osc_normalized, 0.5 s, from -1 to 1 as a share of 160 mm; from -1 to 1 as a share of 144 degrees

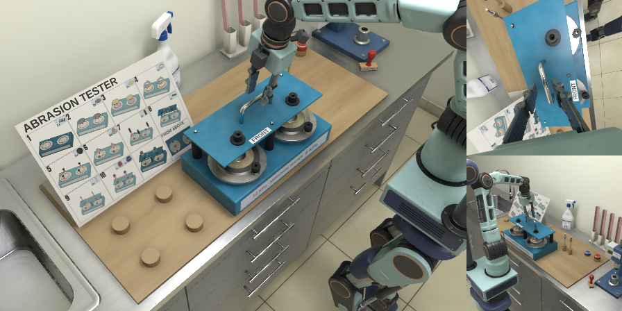R 468 242 248, 20 0 -98, -98 0 -20, 38. Base. Camera -91 887 1002, 46 -46 -76, -70 -72 1

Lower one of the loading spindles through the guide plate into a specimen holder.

[0.203, -0.459, 0.187, -0.002, 0.022, 0.000, 0.45, 0.000, 0.000, 0.000]
